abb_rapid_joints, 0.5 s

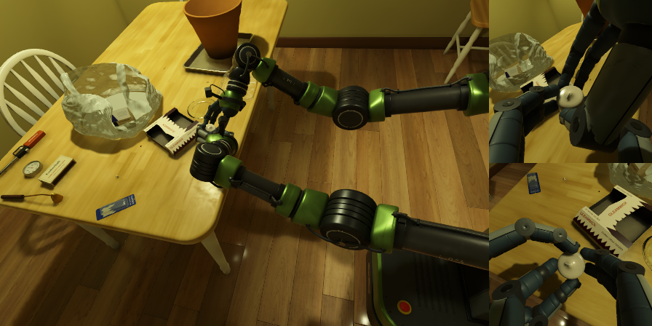R joints 2 67 55 -126 100 -114, 860 -115 859, 62 29 -73, 45 -89 3, 29, tips 0 -23 145, 12 21 146, -12 24 147. L joints -11 71 35 58 -91 10, 859 -109 855, 61 -73 -32, -78 -47 -42, 30, tips 0 25 145, 12 -23 146, -12 -22 146. Torso joints 246. Camera 521 454 1473, 25 -57 -78, -96 -24 -13
T_ROB_R: MoveAbsJ [1.8,67.1,55.3,-125.7,100.1,-114.4], vmax, fine, tool0;
T_ROB_R: g_MoveTo 28.6;
T_ROB_R: Set_thumb [0.0,-23.3,145.0];
T_ROB_R: Set_index [11.5,20.9,146.5];
T_ROB_R: Set_middle [-11.5,24.0,147.0];
T_ROB_L: MoveAbsJ [-11.0,71.0,34.9,57.9,-90.8,10.1], vmax, fine, tool0;
T_ROB_L: g_MoveTo 30.5;
T_ROB_L: Set_thumb [0.0,25.0,144.6];
T_ROB_L: Set_index [11.5,-22.6,146.2];
T_ROB_L: Set_middle [-11.5,-22.5,146.1];
Set_torso [245.7];

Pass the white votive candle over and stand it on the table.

T_ROB_R: MoveAbsJ [1.8,67.0,55.6,-125.7,100.3,-114.2], vmax, fine, tool0;
T_ROB_R: g_MoveTo 41.2;
T_ROB_R: Set_thumb [0.0,-30.6,145.4];
T_ROB_R: Set_index [11.5,29.1,146.8];
T_ROB_R: Set_middle [-11.5,30.6,147.3];
T_ROB_L: MoveAbsJ [-10.9,71.0,34.9,58.0,-90.8,10.1], vmax, fine, tool0;
T_ROB_L: g_MoveTo 14.1;
T_ROB_L: Set_thumb [0.0,13.0,141.6];
T_ROB_L: Set_index [11.5,-13.6,144.2];
T_ROB_L: Set_middle [-11.5,-13.5,144.1];
